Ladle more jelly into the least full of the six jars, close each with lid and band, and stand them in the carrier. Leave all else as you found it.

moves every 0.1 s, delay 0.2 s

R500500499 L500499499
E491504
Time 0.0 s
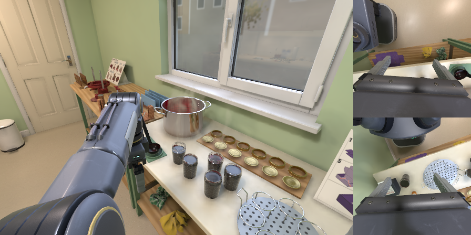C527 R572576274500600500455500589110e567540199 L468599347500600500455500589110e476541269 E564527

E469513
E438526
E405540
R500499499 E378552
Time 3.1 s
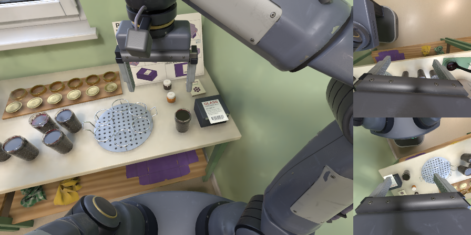C554 R491565317500600500400500498110e556532281 L380587256500600500400500498110e453533229 E500554

R501478499e500480500 L501478500e500480500
R501479499e500479500 L501479500e500479500
R501480500e500480500 L501480499e500480500
R501480500e500480500 L501479499e500480500
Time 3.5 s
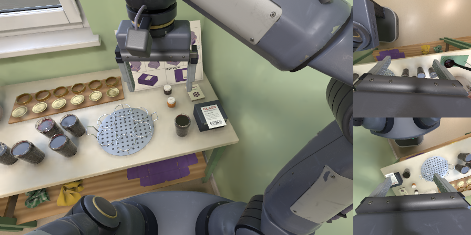C554 R491565317500600500400500498110e556532281 L380587256500600500400500498110e453533228 E500554

R501479499e500479500 L501479500e500479500
R501479499e500479500 L501479500e500479500
R501479499e500479500 L501479499e500479500
R501480500e500479500 L501480499e500479500
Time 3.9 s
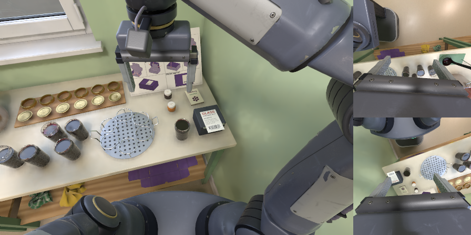C554 R491565317500600500400500498110e556532281 L380588256500600500400500498110e453533228 E500554

R501484500e501479499 L501484499e500479500
R501489499e502482499 L501488500e500483500
R501494499e501490500 L501493500e500490500
hold
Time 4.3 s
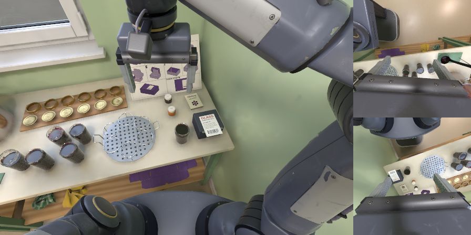C554 R491566318500600500400500499110e556532280 L380589256500600500400500498110e453533228 E500554

hold
hold
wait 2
B500504501
B500511502
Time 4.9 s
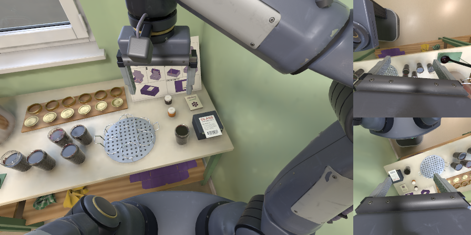C554 R491567318500600500400500498110e556531280 L380589256500600500400500498110e453532228 E500554

R499499499 L499500499 B499519504
B499527506
B498533508
B498539509
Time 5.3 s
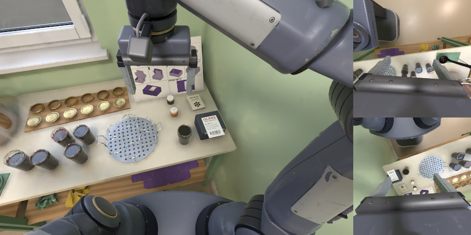C554 R491567318500600500400500498110e555531280 L380589256500600500400500498110e452532228 E500554

B498545510
B498552511
B497558513
B497561514
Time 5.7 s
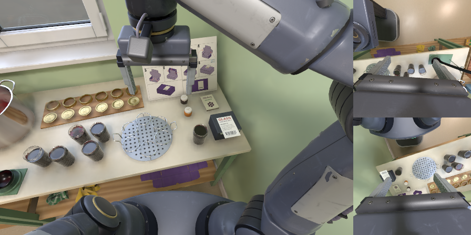C554 R491567317500600500400500498110e556531280 L380589256500600500400500498110e453532228 E500554

B497564514
B497569515
B496570516
B496571516
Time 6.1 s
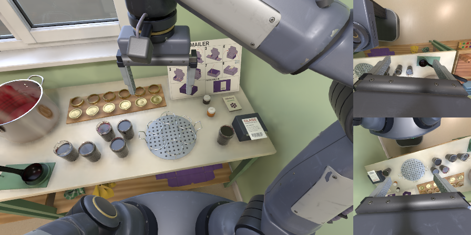C554 R491567317500600500400500498110e556531280 L380589256500600500400500498110e453532228 E500554

B496572516
B497572516
B497570516
B497570516
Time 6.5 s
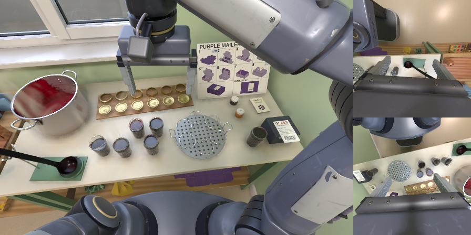C554 R491567317500600500400500498110e552531280 L380589256500600500400500498110e449532228 E500554

B496568515
B497564514
B497560513
B497555513
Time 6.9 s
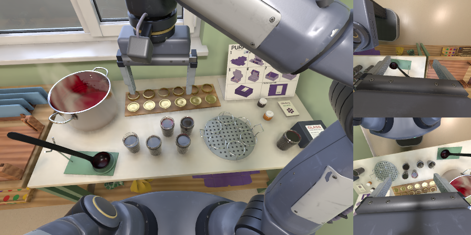C554 R491567317500600500400500499110e553531280 L380590256500600500400500498110e450532228 E500554

B497550511
B498545510
B499538508
B499532507
